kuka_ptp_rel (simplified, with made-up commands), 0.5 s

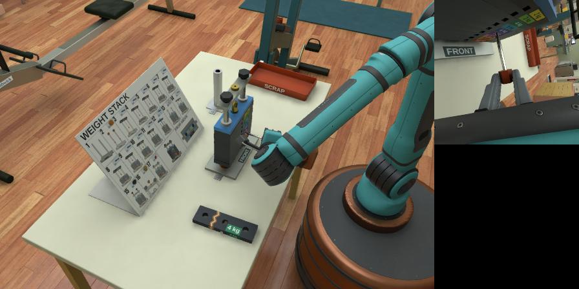R joints -92 2 120 -50 98 -126, 210 462 121, 77 -43 -47, 32 -38 87, 21. Base. Camera -461 942 914, 64 -30 -71, -43 -90 0

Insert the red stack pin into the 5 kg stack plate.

PTP_REL {A1 1.00, A2 0.57, A3 -0.70, A4 -0.72, A5 -0.71, A6 -0.34}
GRIP(17.7)
